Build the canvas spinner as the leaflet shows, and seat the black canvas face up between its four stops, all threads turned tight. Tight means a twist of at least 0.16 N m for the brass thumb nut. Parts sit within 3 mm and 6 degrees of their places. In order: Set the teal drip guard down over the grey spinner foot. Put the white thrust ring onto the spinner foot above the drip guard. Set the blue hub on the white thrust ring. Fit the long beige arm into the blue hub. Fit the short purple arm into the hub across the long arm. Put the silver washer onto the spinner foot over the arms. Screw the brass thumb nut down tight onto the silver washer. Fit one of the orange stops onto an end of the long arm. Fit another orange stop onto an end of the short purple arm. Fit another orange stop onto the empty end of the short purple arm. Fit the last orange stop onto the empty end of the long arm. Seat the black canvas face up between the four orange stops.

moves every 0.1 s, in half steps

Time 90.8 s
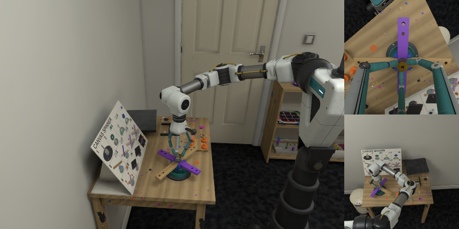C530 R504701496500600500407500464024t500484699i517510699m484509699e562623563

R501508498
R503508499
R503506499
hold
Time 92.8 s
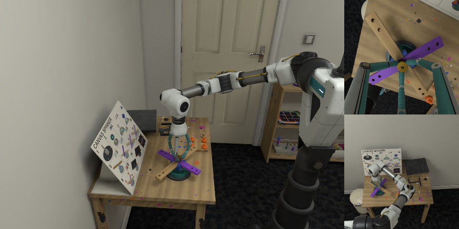C530 R503703495500600500530500595023t500484699i516510699m484509699e565633560

R498498499500638500500t500505499i488494496m512494496e511530492
R498498499500638500500
R500498500500638500500i487494496
R500498500502638501500t500507498i485493495m513493495
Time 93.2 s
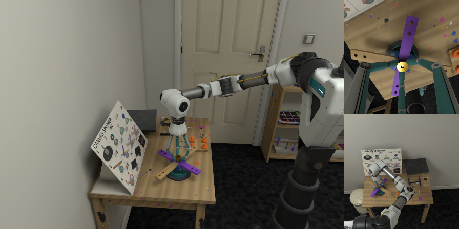C530 R503703496500600500590500543023t500484699i517510699m484510699e566638558

R502498501500640500500t500508497i483492494m515492494
R502498501500640500500t500506498i486494495m511493496
R502498501500640500500
R502498501502638501500e513534484
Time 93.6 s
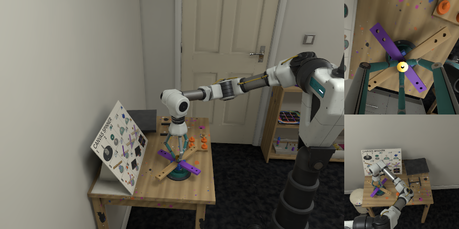C530 R503703496500600499593500463023t500484699i517510699m484509699e568642556

R504498500503638499500e508520493
R504498500500638500500
R504498500500638500500e502498505
R504498500500638500500
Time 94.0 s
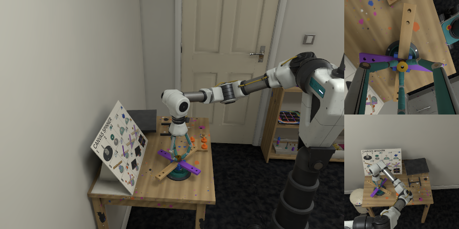C530 R503703496500600500537500407023t500483699i517509699m484509699e569646555

R505498498500638500500
R505498498500636500500
R505498498500616500500
R504498497501590498500
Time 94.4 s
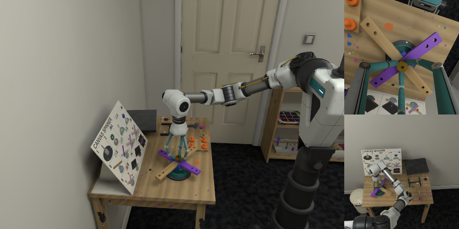C530 R504703497500600500461500408023t500484699i517510699m484509699e571649553

R504498497500554500500
R504498497500526500500
hold
hold
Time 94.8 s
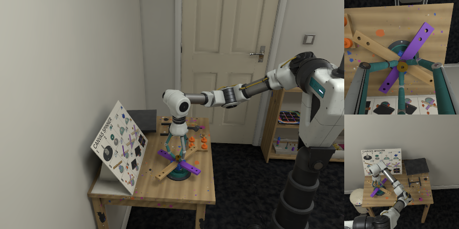C530 R504703497500600500440500420023t500484699i517510699m484509699e571651552

hold
Rt500505499i490495497m509496497
R502498496500496500500t500502500i497498499m503499499
R501498498500476500500t500499500i501500500m499500500
R501498498500452500500t500499500i501501500m499501500
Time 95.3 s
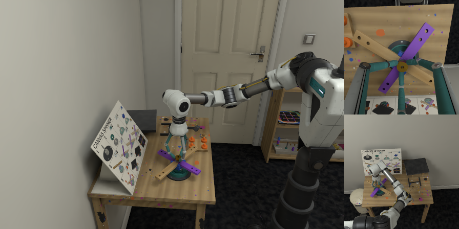C530 R504703496500600500443500418025t500483699i517510699m482509699e571650552

R500498500500418500500t500498500i502501500m499501500
R500496500500390500500t500498500i502501500m499502500
R498496499500370500500t500494500i504502500m497503500
R498496499500364500500
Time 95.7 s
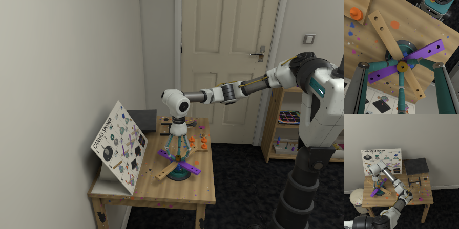C530 R504703497500600500497500400032t500479699i520512699m480511699e569646555

R499498497500362500500t500496500i502501500
R499498497500362500500t500498500
R498496495499360502500
R500498496500360500500
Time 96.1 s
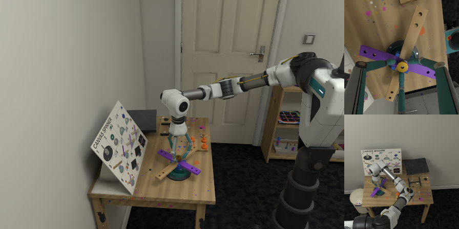C530 R503703496500600500571500429038t500475699i522513699m478513699e567640558

R500498496500362500500
R502498496500362500500
R501496494500362500500
R503496495499360502500
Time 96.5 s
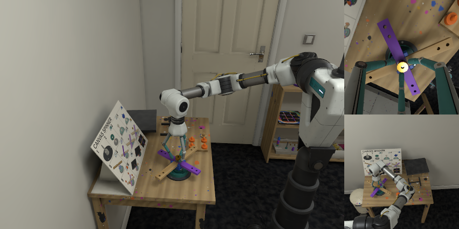C530 R503703496500600500600500504038t500475699i522513699m478513699e565635559

R503498495500360500500
R505498496500362500500
R505498496500362500500
R505498496500362500500
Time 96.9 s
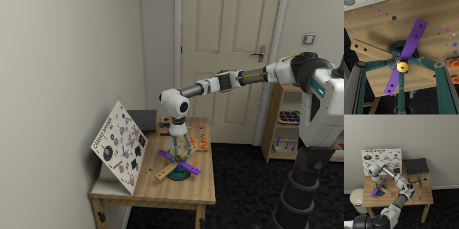C530 R503703495500600500565500576038t500475699i522513699m478513699e564631560

R506498496500360500500
R504496497500360500500
R505496498500362500500e501488507
R505498498498362499500
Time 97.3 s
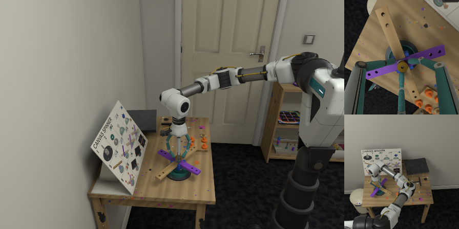C530 R504703495500600500489500599038t500475699i522513699m478513699e563627561

R505498498498362499500
R504498500500360500500
R504498500500360500500
R504498502500360500500
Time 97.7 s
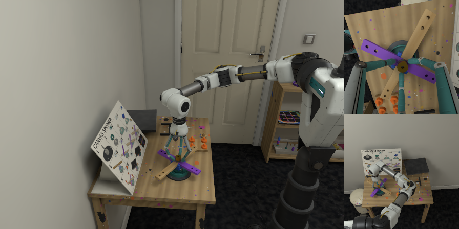C530 R504703495500600500420500560038t500475699i522513699m478513699e563625562

R504496502500362500500
R504498502500366500500
R502496501500384500500
R500498500500408500500
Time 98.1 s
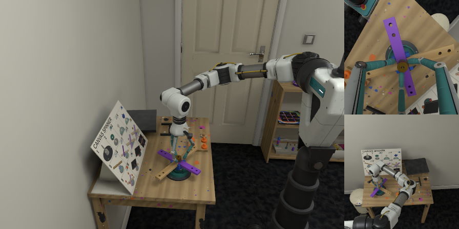C530 R504703496500600500401500486038t500475699i522513699m478513699e562622563

R501498498500444500500
R501498498
hold
hold
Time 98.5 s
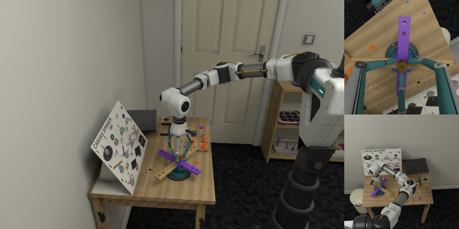C530 R504703496500600500408500462038t500475699i522513699m478513699e562621563

hold
Rt500504500i496498500m504498500
R503498499500502500500
R503498499500504500500t500504500i496498500m504498500
Rt500504500i497498500m504498500
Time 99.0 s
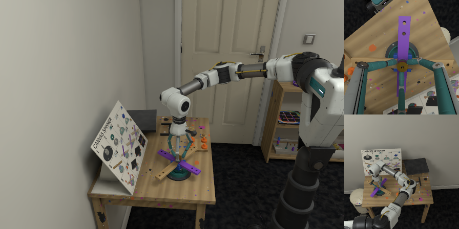C530 R504703496500600500407500463031t500479699i519511699m481511700e562621563

R502498496500504500500t500504500i501500500m504497500
R502498496500506500500t500504500i501500500m500499500
R504498497500522500500t500504500m500500499
R504498497500544500500t500500501
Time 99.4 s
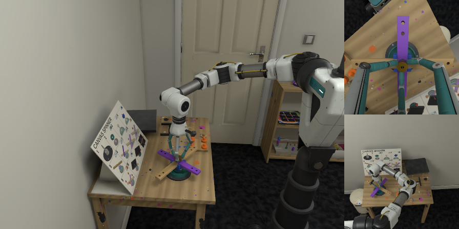C530 R504703496500600500406500467028t500483699i519511699m481511700e562621563

R502498496500578500500t500503499i495497499m508496498
R501498494500608500500t500504498i492496498m510495498
R501498494500628500500t500505498i493496498m508495498
R502496492500636500500t500506498i492497498m508495498
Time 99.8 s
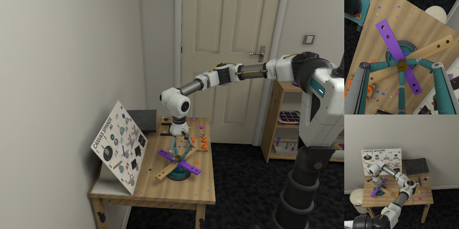C530 R504703496500600500402500522024t500483699i518510699m484510699e562623563

R499496493502638501500t500507498i491496497m509493497
R499498493500640500500t500508497i489495496m511492496
R498498495500640500500t500509497i489493496m513492495
R498496495500640500500t500510497i487492496m515491495
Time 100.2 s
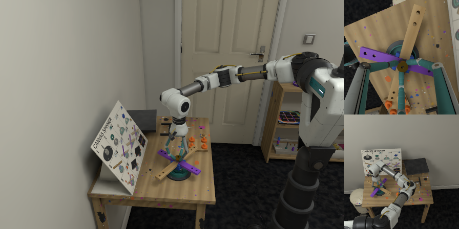C530 R504703495500600500450500586023t500484699i517510699m484509699e563626562

R497496496500638500500i487491495m516491494e505526494
R497496496500638500500
R496496498500638500500t500510497
R496496498502640501500
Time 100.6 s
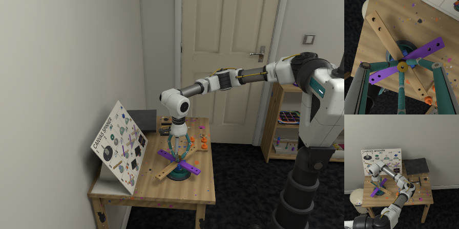C530 R504703495500600499528500596023t500484699i517509699m484509699e564630561

R498496499502640501500
R497496501502640501500
R499496502500638500500
R499496502500638500500t500508498i488494496m512491496
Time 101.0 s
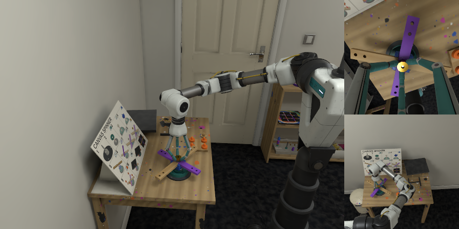C530 R503703495500600500590500545023t500485699i518509699m484510699e565633560

R501498503500640500500t500507498i489495497m510492496
R501498503500640500500t500508498i488493496m512491496
R501498503502640501500t500506498i490495497m510493496e512530490
R504496502502638501500i491494497
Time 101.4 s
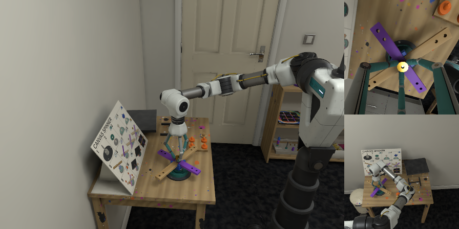C530 R503703496500600499594500465023t500484699i518510699m484509699e566637559

R504498502500638500500
R504496502500638500500
R506496501500640500500
R505496498501640498500
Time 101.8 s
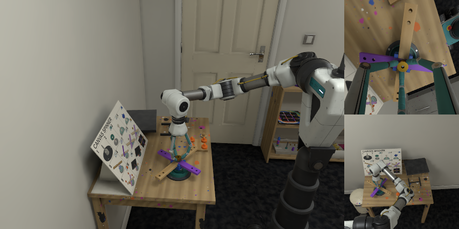C530 R503703497500600500538500408024t500484699i518509699m484509699e568642557

R507498499501640498500t500508498i488494496m511491496
R506498496500634500500t500506498i490495496m510492496
R506498496500616500500i490495497
R506496496500590500500t500507498i490494497m511492496
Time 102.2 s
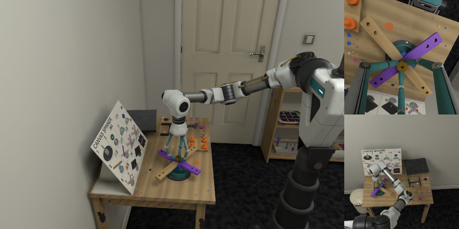C530 R504703497500600500462500408023t500483699i517509699m484508699e570647554

R505496498500556500500i491495497m510493496
hold
Rt500509497i489493496m513492495
Rt500510497i487492495m515491494
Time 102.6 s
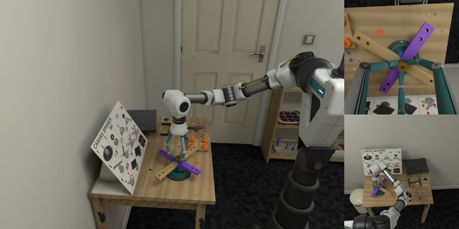C530 R504703497500600500440499420023t500484699i517510699m484509699e571649553

Ri486491495m516490494
hold
Rt500505499i493496498m508495498
R504496497500498500500t500499500i500501500m500501500
R504496497500486500500i501501500m499501500
R502496496500464500500t500498500i502501500m499501500
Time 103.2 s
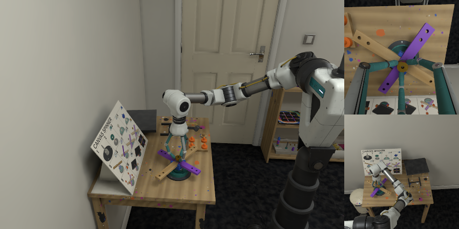C530 R504703497500600499443499417027t500483699i518511699m482510699e571649554

R501496498500434500500t500498500i502500500m499500500
R498498499502402501500t500497500i503501500m499501500
R498498499502378501500t500494500i503502500m497503499e491474513
R499498497500366500500i502501500m497504499
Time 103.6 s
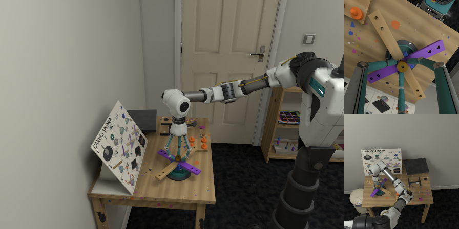C530 R504703497500600500498500400034t500478699i522512699m479512699e569645556

R499496497500362500500t500496500i501501500m498502500
R499496497500362500500
R497498496500360500500
R498498495500360500500
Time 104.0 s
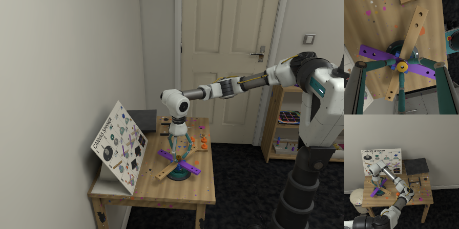C530 R503703496500600500572500430038t500475699i522513699m478513699e567640558

R500498496500360500500
R502498496500362500500
R502496496500362500500
R501496494500360500500
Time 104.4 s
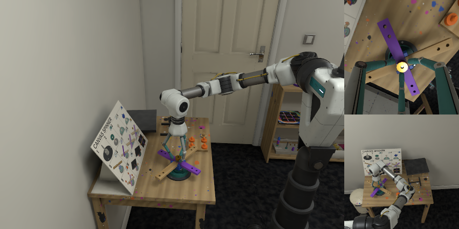C530 R503703496500600500600500505038t500475699i522513699m478513699e565635559

R502496492499360502500
R503498495499360502500
R505498496500362500500
R505498498500362500500
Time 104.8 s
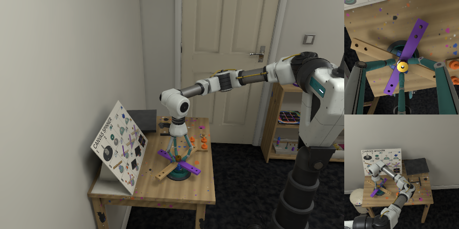C530 R503703495500600500564500577038t500475699i522513699m478513699e564631560

R505496496500362500500e497486505
R505498498500360500500
R505498498500360500500
R505498498500360500500
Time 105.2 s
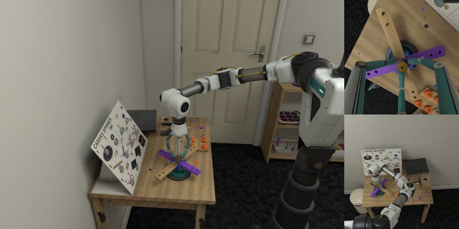C530 R504703495500600500487500599038t500475699i522513699m478513699e563628561

R505498498500360500500
R505496498500360500500
R504496500500360500500
R504498500500362500500
